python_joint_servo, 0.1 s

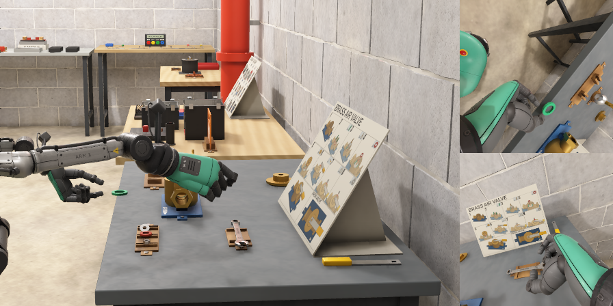R joints 4 59 -10 107 54 -31 71, 547 -294 146, 40 69 -60, 86 -50 0, 22, tips 16 21 107, 17 72 107, 6 43 74, -10 40 66, -21 39 60. L joints -41 4 2 131 6 -40 156, 357 230 19, 96 -27 -12, 4 -29 96, 9, tips 15 -30 124, 15 -64 126, 6 -43 74, -10 -40 66, -22 -39 59. Torso joints 338. Base. Camera 190 -1790 534, 25 95 -20, 97 -25 0
right.servo_j([0.068, 1.026, -0.170, 1.860, 0.936, -0.537, 1.237])
right.gripper.move(0.022)
right.move_thumb(0.016, 0.021, 0.107)
right.move_index(0.017, 0.072, 0.107)
right.move_middle(0.006, 0.043, 0.074)
right.move_ring(-0.010, 0.040, 0.066)
right.move_little(-0.021, 0.039, 0.060)
left.servo_j([-0.715, 0.072, 0.031, 2.294, 0.102, -0.705, 2.729])
left.gripper.move(0.009)
left.move_thumb(0.015, -0.030, 0.124)
left.move_index(0.015, -0.064, 0.126)
left.move_middle(0.006, -0.043, 0.074)
left.move_ring(-0.010, -0.040, 0.066)
left.move_little(-0.022, -0.039, 0.059)
torso.move(0.338)
base.move(0.000, 0.000, 0.000)

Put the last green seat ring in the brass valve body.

right.move_index(0.017, 0.073, 0.107)
left.servo_j([-0.720, 0.072, 0.048, 2.251, 0.235, -0.623, 2.763])
left.move_thumb(0.015, -0.029, 0.125)
left.move_ring(-0.010, -0.040, 0.067)
left.move_little(-0.021, -0.039, 0.060)
